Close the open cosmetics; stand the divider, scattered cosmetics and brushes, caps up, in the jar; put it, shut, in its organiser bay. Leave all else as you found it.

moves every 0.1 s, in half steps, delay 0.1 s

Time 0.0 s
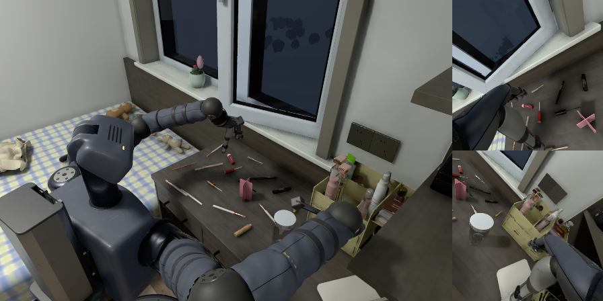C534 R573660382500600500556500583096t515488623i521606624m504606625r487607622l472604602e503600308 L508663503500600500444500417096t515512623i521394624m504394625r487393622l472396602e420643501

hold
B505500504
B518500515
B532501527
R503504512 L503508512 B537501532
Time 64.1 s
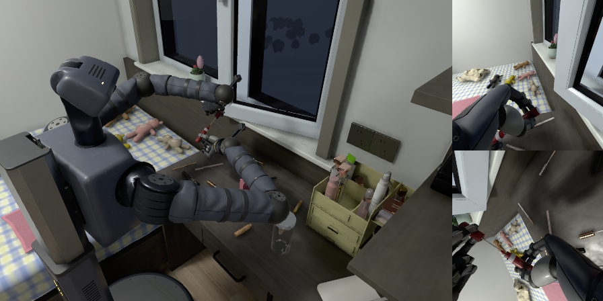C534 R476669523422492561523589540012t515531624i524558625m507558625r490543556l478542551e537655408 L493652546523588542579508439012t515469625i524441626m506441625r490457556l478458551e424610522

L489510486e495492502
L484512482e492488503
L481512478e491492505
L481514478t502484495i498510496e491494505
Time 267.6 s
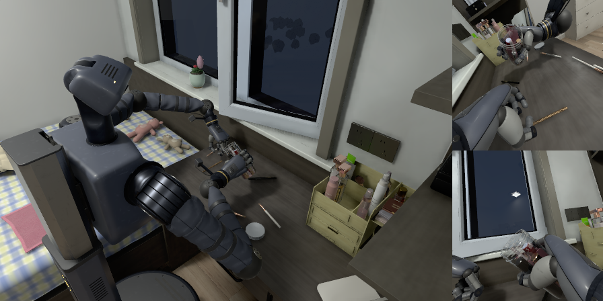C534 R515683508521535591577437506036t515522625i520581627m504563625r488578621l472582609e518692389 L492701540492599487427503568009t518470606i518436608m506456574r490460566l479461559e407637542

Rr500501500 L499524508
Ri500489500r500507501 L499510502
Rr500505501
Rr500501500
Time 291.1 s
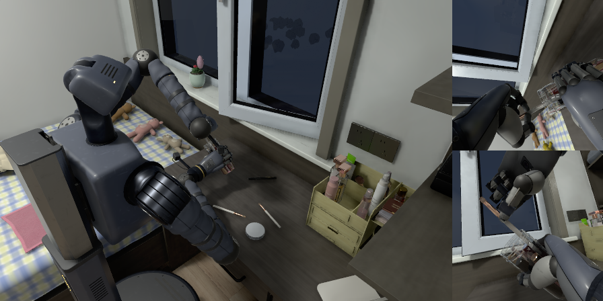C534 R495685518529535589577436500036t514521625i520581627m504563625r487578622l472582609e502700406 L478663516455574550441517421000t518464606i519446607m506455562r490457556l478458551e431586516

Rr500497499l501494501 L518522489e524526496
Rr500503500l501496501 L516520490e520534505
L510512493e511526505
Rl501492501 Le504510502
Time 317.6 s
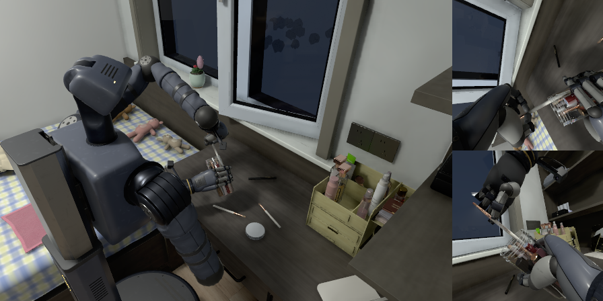C534 R499685485564535569569435468036t515521625i520581627m504563625r487574621l472582609e490707393 L488660497458584535425489435000t518463606i519446608m507455563r490457556l478458551e433593519

L509518484
L509522484
Rr500498499 L510524483e521524492
L512524483e521534497
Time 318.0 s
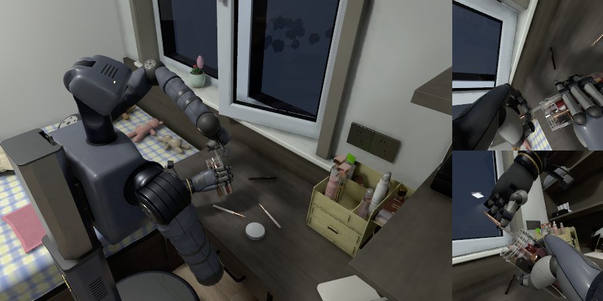C534 R499685485564535569569435468036t515521625i520581627m504563625r487578622l472582609e490707393 L490664494458584535425489435000t518463606i519446608m507455563r490457556l478458551e437596517

L511520485e520540500
Rr500501500l500493501 L506512492e513528501
L502504496e504510500
Le500502500
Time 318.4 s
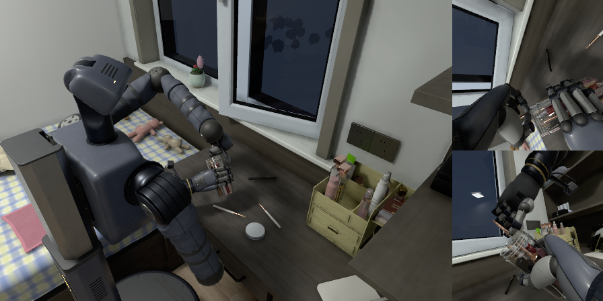C534 R499685485564535569570435468036t515521625i520581627m504563625r487577621l472582609e490707393 L492668492458584535425489435000t518463606i519446608m507455563r490457556l478458551e441603516

Rr500498500
hold
hold
Rr500503500
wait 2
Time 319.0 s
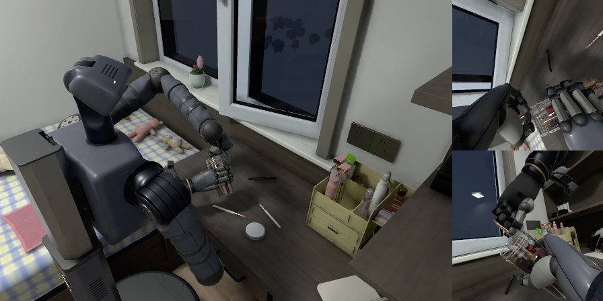C534 R499685485564535569569435468036t515521625i520581627m504563625r487577621l472582609e490707393 L492668491458584535425489435000t518463606i519446608m507455563r490457556l478458551e441603516

Rr500495500 Lt500497499i501504498
Rr501493499 Lt500501500i500501500
Rr500497500 Lt500502500i500498500
Rr500505501 Lt500503500i499497500
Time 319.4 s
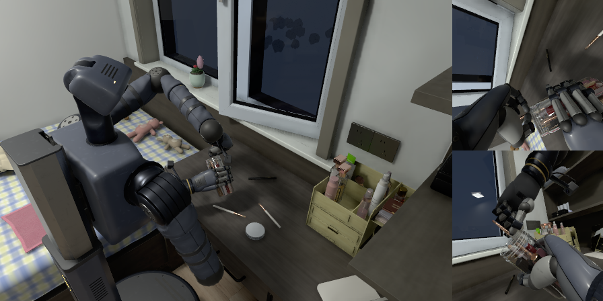C534 R499685485564535569569435468036t515521625i520581627m504563625r488573621l472582609e490707393 L492668491458584535425489435000t518464606i519446608m507455563r490457556l478458551e441603516

Rr500507501 Lt500504500i499495500
Rr500504500 Lt500504500i499493500m500501505r500502504l501502502
Rr500496499 Lt500502500m500501506r500501503l500501503
Rr500492499 Lm499500506r500502507l501502506
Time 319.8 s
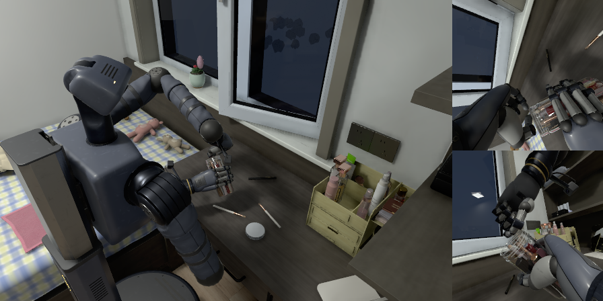C534 R499685485564535569570435468036t515521625i520581627m504563625r488579622l472582609e490707393 L492668491458584535425489435005t518468606i518440608m507456566r490458558l478460552e441603516

Rr500495499 L496494505m499500506r500500504e494502508
Rr500504501l501493500 L490482513r500500504l500500503
Rr500507501 L482468525m500501503r500500502l500500502e473466512
Rr500504501 L475454535m500500502r500500502e457442511
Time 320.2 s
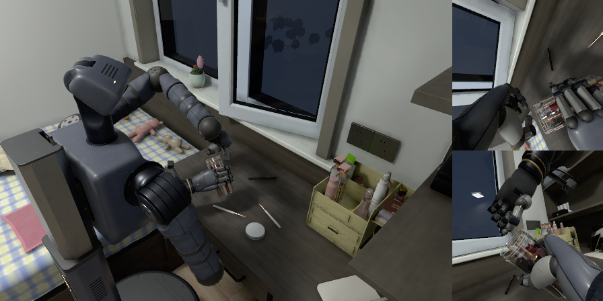C534 R499685485564535569570435468036t515521625i520581627m504563625r488576621l472582609e490707393 L490665493458584535425489435006t518468606i518437608m506456573r490459563l478461558e439603518

Rr500498499l501495501 L475452537e454450514
Rr500492499 L477458531r500501501l501500501
Rr500496499l500494501 L486472522r500501501
Rr500503501l500492501 L495488511
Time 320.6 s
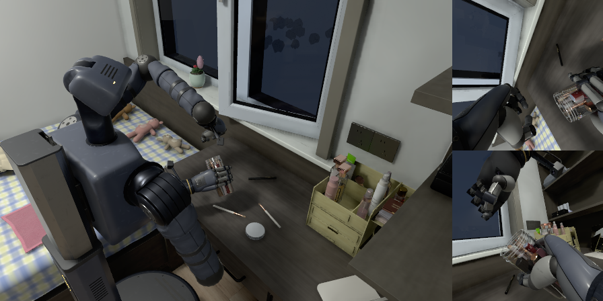C534 R499685485564535569569435468036t515522625i520581627m504563625r488574621l473583609e490707393 L485656501458584535425489435006t518468606i518437608m506456574r490459565l479461559e430593521

Rr500507501 L499498502
Rr500504500
Rr500498499
Rr500492499 B500500498
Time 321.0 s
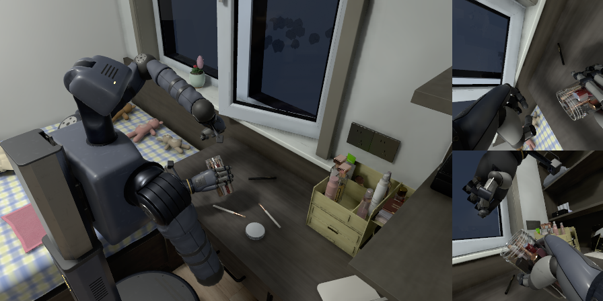C534 R499685485564535569570435468036t515521625i520581627m504563625r488579621l472582609e490707393 L485655501458584535425489435006t518468606i518437608m506456574r490460566l479461559e429592522

B500500490
Rr500503501 B500500479
Rr500508501l501492501 B500500468
Rr500505500 B500500459
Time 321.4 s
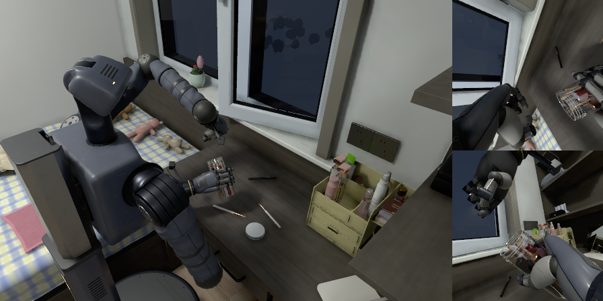C534 R502685481566535566568435466036t515521625i520581627m504563625r488575622l472582609e489707390 L488655498459584536422489438006t518468606i518437608m506456574r490460566l479461559e432592521

R501500498r500499500 L501500498 B500500451
Rr500492499l501493500 L501500498 B500500443
R499498497499502502500 B499500436
Rr500503500 L501498498 B499500430
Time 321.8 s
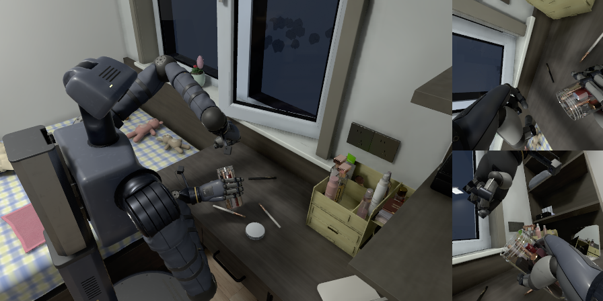C534 R511685466576535555562435455036t515521625i520581627m504563625r488574621l472582609e485707379 L501655485466584542413489452006t518468606i518437608m506456574r490460566l479461559e448592517

R499498497500500500500t499532492r500508501l500495501 L499498497 B500500426
R501500498r500505501l500496501 B500500423
Rr500497500l500495501 B500500422
Rr500492499l501492501 B500500422
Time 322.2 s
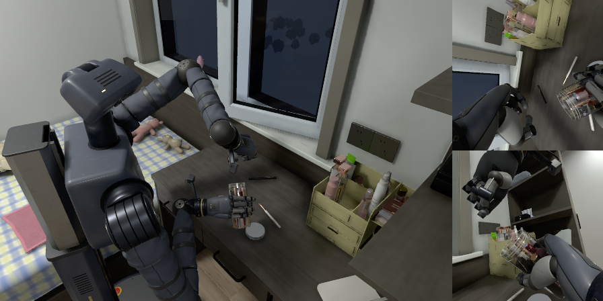C534 R521685441587535535550436442035t514522625i520581627m504563625r488579622l472583609e475707364 L515655462476584549404489473006t518468606i518437608m506456574r490460566l479461559e470592506

Rt500531493r500497499 B500500424
Rr500504500 B499500426
B499500430
B500500436
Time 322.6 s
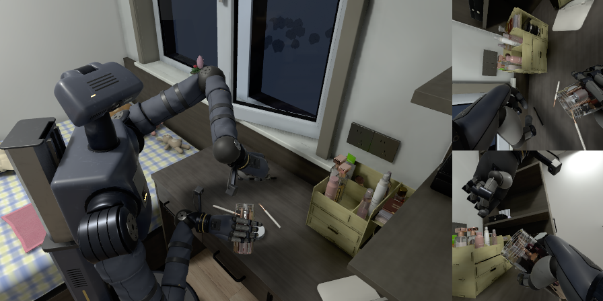C534 R524685412593535512533436431036t515522625i520581627m504563625r488578621l472582609e458707348 L524655434490584554401489498006t518468606i518437608m506456574r490460566l479461559e493592486

Rr500496499l500492501 B500500444
Rr500493499 B500500452
R499498502r500496500 B500500460
Rr500504501l501493501 B500500470
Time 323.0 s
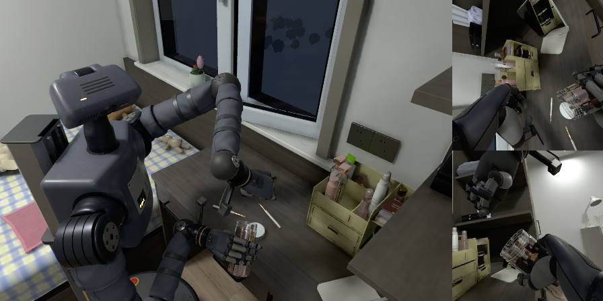C534 R523685396594535499523436427036t515521625i520581627m504563625r488573621l472582609e449707342 L526655418497584555401489512006t518468606i518437608m506456574r490460566l479461559e502592475

Rr500507501l501492501 L499500502 B500500480
Rr500504500l501493501 B500500491
R500500504r500498500 L500500504
Rr500492499
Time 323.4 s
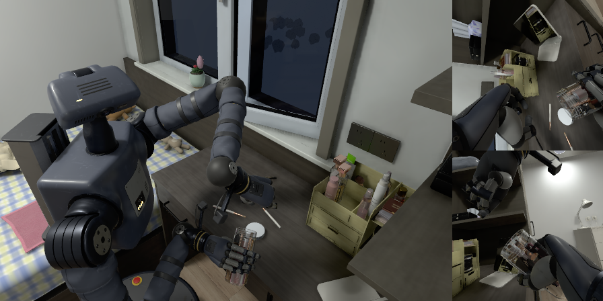C534 R522685391593535494519436426036t515521625i520581627m504563625r487578621l472582609e444707340 L526655412500584555402489517006t518468606i518437608m506456574r490460566l479461559e506592469

Rr500494499
Rr500503500
Rt500532492r500508501
Rr500505501
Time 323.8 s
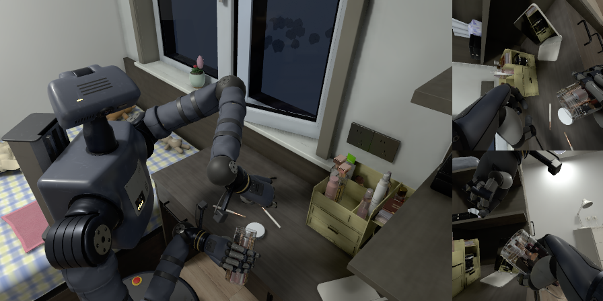C534 R522685391593535494520436426036t515522625i520581627m504563625r487578621l472582609e444707341 L526655413500584555402489517006t518468606i518437608m506456574r490460566l479461559e506592469

Rr500497500
Ri501490501r500492499
Rr500496499
Rr500504500
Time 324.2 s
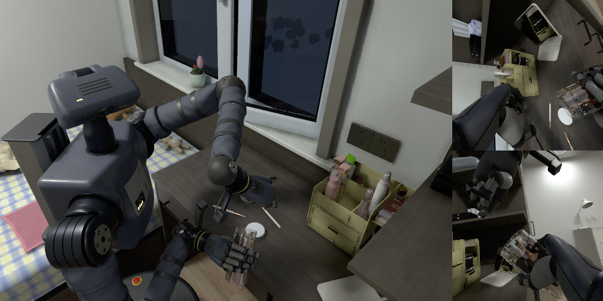C534 R522685391593535494520436426036t515522625i520583628m504563625r487574621l472582609e444707341 L526655413500584555402489517006t518468606i518437608m506456574r490460566l479461559e506592469

hold
hold
Rm500491497r500496500l500493501
Rt500531493r500493499
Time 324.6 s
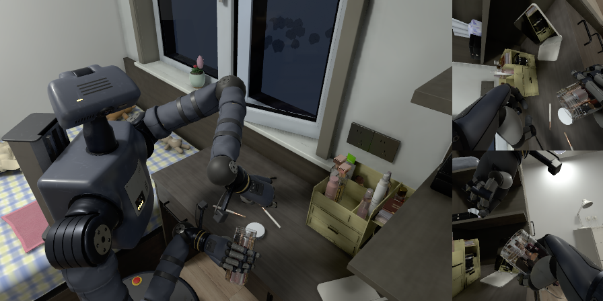C534 R522685391593535494520436426037t515522625i521584628m504563625r487578621l472582609e444707341 L526655413500584555402489517006t518468606i518437608m506456574r490460566l479461559e506592469

Rr500497500 Lt500501500i500500499
Rr500504500 L502508510497496501500t500503500i500498499
L506520525492490499500i500498500
L513536548484480497500
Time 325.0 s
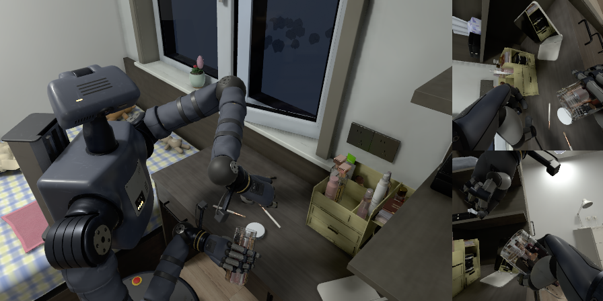C534 R522685391593535494520436426037t515521625i521584628m504563625r487576621l472582609e444707341 L526657414499585553402489515008t518470606i518436607m506456574r490460566l479461559e506593470

Rr500497500 L519550570477470498500
Rr500494499 L525562584471466496500
Rr500497500 L527570591468464494500e491548612
Rr500504501 L525574595465462491500e480552612
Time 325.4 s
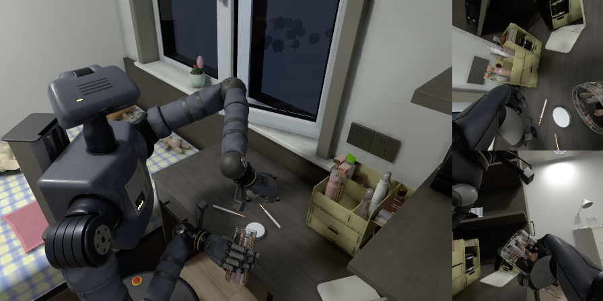C534 R522685391593535494520436426038t515521625i521584628m504563625r487574621l472582609e444707340 L530669429491593535400493494010t518471606i518436608m506456574r490460566l479461559e507601486

L525574595466462487500e470556609
L526576593469466486500e462560603
Rr500499500 L525580590470468484500e454562596
Ri500487500r500496499 L524580583472470485500
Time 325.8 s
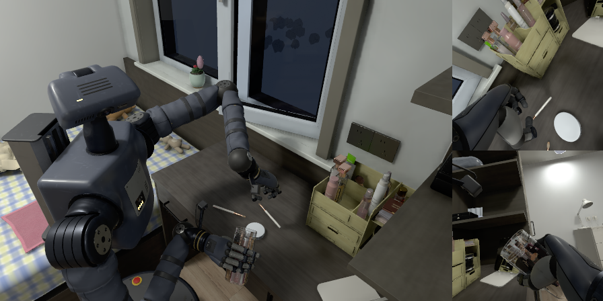C534 R522685391593535494520436426038t515521625i521584628m504563625r487578622l472582609e444708340 L536686449494599508405497468010t518471606i518436608m506456574r490460566l479461559e501613511

L520576573474472484500
Rr500502500 L515566555482480487500
L507554532490490493500
L505534513497496497500
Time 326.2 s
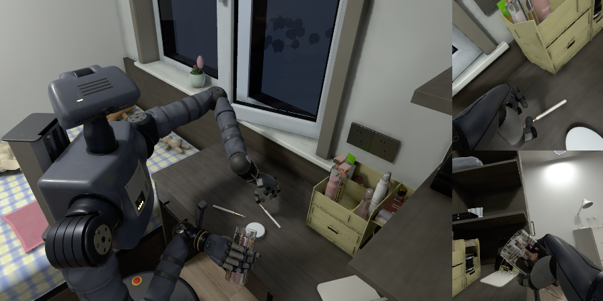C534 R522685392593535494520436426037t515521625i520583628m504563625r487577621l472582609e445708341 L541702463504600491412499452010t518471606i518436608m506456574r490460566l479461559e491625526

Rr500497500l501493500
Rr500495499
Rr500498500
Rr500504500l501496501
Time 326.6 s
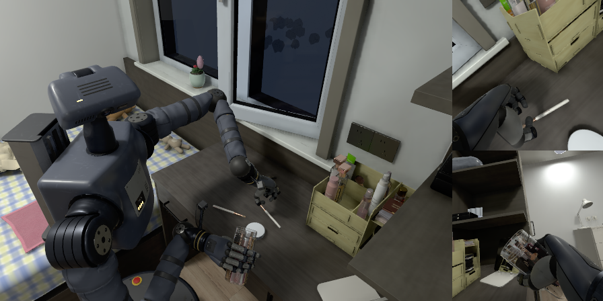C534 R522685391593535494520436426037t515521625i520583628m504563625r487574621l472582609e445708341 L541705463505599490413500451010t518471606i518436608m506456574r490460566l479461559e490628527

L500500500
Rr500503500l500494501
Rr500494499l500492501
hold
Rr500497500
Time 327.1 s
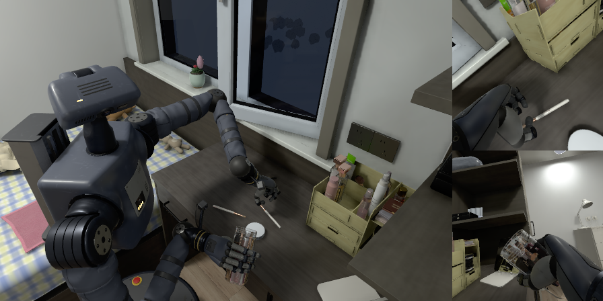C534 R522685391593535494520436426037t515521625i520583628m504563625r487577621l472582609e445708341 L541705463505599491413500452010t518471606i518436608m506456574r490460566l479461559e490628527

Rr500505501
L498512499e503500497
L497534501e505510494
Rr500497500 L499546502500502500500e506522492
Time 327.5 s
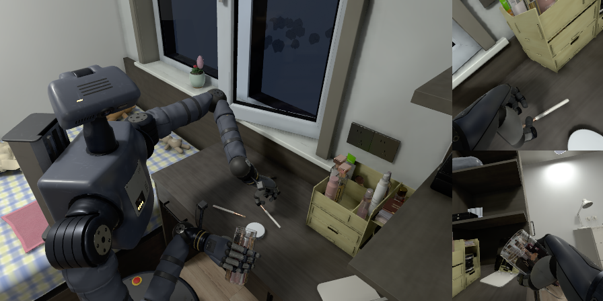C534 R522685391593535494520436426037t515521625i520583628m504563625r487577621l472582609e445708341 L541706463505599491412500452010t518471606i518436608m506456574r490460566l479461559e491628526

Rr500494499 L498548499e505526494
Rr500497500 L498540499e506522492
Rr500504500 L498532499e506516492
L500518500e504506495
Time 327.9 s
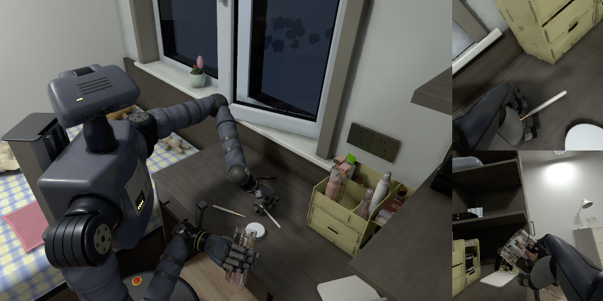C534 R522685391593535494520436426037t515521625i520583628m504563625r487574621l472582609e444707341 L541716463505599491412500452010t518471606i518436608m506456574r490460566l479461559e492633525

Le501504498
Rr500496500
Rr501493499 Lt500499500
Rr500496500 Lt500495500i500505500
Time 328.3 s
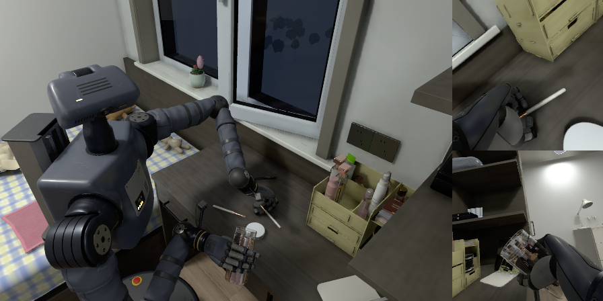C534 R522685391593535494520436426037t515521625i520583628m504563625r487578621l472582609e444707341 L541718463505599491412500452010t518471606i518436607m506456574r490460566l479461559e493634524

Rr500504501
hold
Lt500498500i501505500
hold
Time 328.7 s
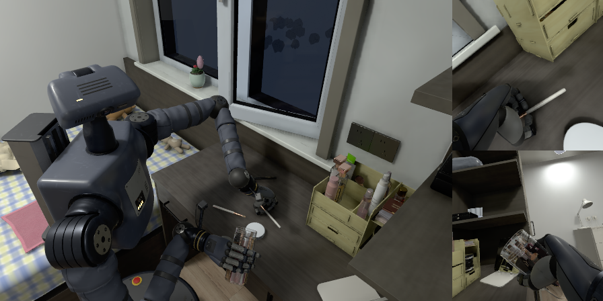C534 R522685391593535494520436426037t515521625i520583628m504563625r488577622l472582609e444707341 L541718463505599491412500452004t518467606i518440607m506456574r490460566l479461559e493634524

Rr500497499 Lt500498500i501504500
Lt500497500i500504500
Li500504500
Rr500503500l501493501 Lt500501500i500501500
